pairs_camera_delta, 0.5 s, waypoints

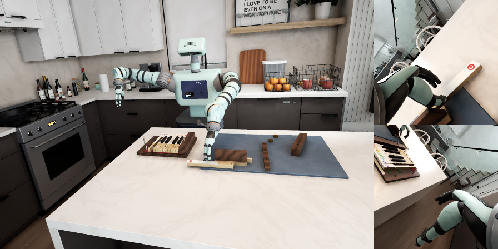R -410 -131 1488, 8 94 32, -4 33 -94, 81, tips 13 -10 103, 20 89 104, 5 90 105. L 100 142 1056, 8 94 32, 27 -33 90, 28, tips 12 -19 105, 20 -60 106, 6 -60 105. Base. Camera 1450, -8 -94 -33

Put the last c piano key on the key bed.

R: position x=+0 y=+0 z=+0 thumb thumb_x=+0 thumb_y=+0 thumb_z=-1 index index_x=+0 index_y=+0 index_z=+0 middle middle_x=+0 middle_y=+0 middle_z=+0 | L: position x=+2 y=+26 z=+8 rotation rx=+0.3 ry=-0.3 rz=-0.3 grip=+1 thumb thumb_x=+0 thumb_y=+0 thumb_z=+0 index index_x=+0 index_y=+0 index_z=+0 middle middle_x=+0 middle_y=-1 middle_z=+0 | base forward=+0 left=+0 turn_left=+0.0
